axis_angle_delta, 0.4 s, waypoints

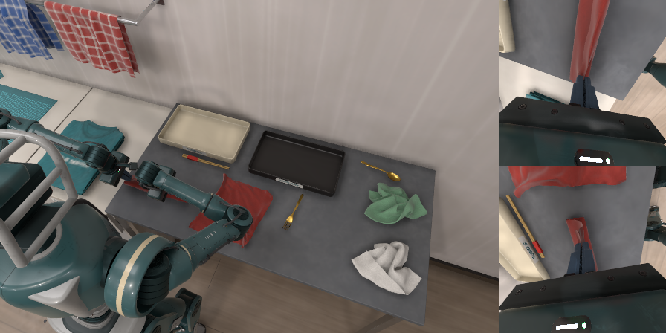R 384 -44 98, 26 -1 -96, -96 0 -26, 2. L 384 140 97, 26 0 -97, -97 -1 -26, 2. Base. Camera -62 -529 1122, 52 21 -83, 34 -94 -3

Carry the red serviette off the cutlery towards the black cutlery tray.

right position: -1.5 0.0 0.0; rotation: -0.35 0.94 -0.01 1.0; gripper: 0.0
left position: -1.4 0.0 0.0; rotation: 0.03 1.00 0.02 0.8; gripper: 0.0
base: 0.0 0.0 0.0
